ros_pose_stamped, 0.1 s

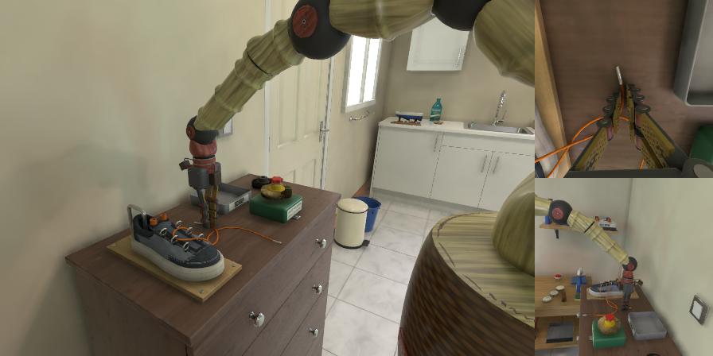R 681 -351 19, 0 0 -100, -30 -95 0, 9. Base. Camera 354 389 440, 18 -92 -33, -98 -20 1
pose: {position: {x: 0.6806, y: -0.3508, z: 0.0188}, orientation: {x: 0.988, y: -0.152, z: -0.002, w: 0.001}}
gripper: {position: 0.0092}
base: {forward: 0.0000, left: 0.0000, turn_left: 0.000}

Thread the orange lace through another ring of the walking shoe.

pose: {position: {x: 0.6788, y: -0.3475, z: 0.0117}, orientation: {x: 0.988, y: -0.153, z: -0.004, w: 0.000}}
gripper: {position: 0.0002}
base: {forward: -0.0002, left: 0.0001, turn_left: 0.000}
